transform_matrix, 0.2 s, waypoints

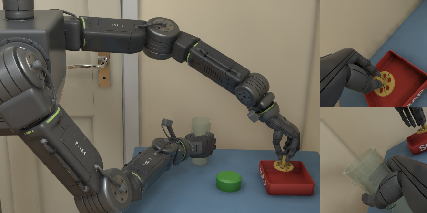R 494 242 897, 17 97 -16, 98 -17 1, 25, tips 13 16 103, 17 56 104, 4 51 104, -10 59 101, -22 67 92. L 694 85 901, 0 1 -100, -97 26 0, 3, tips 12 -30 105, 18 -48 106, 3 -45 105, -11 -40 102, -23 -41 92. Base. Camera 287 -1091 1466, 6 94 -34, 100 -6 1
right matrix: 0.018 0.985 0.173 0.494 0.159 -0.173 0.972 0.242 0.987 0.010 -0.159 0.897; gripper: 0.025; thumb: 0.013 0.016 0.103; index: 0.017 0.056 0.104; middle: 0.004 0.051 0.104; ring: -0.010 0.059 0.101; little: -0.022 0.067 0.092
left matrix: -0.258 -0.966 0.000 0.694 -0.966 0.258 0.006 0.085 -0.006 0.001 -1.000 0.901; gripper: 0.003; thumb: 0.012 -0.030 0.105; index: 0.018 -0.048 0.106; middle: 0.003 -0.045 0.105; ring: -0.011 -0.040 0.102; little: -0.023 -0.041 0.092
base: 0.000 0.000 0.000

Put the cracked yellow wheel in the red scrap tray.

right matrix: 0.024 0.985 0.173 0.494 0.157 -0.174 0.972 0.242 0.987 0.003 -0.158 0.893; gripper: 0.009; thumb: 0.011 0.040 0.098; index: 0.017 0.039 0.099; middle: 0.004 0.046 0.102; ring: -0.010 0.053 0.100; little: -0.019 0.068 0.091
left matrix: -0.258 -0.966 0.000 0.694 -0.966 0.258 0.006 0.085 -0.006 0.002 -1.000 0.900; gripper: 0.000; thumb: 0.014 -0.041 0.102; index: 0.017 -0.038 0.103; middle: 0.003 -0.044 0.104; ring: -0.011 -0.041 0.102
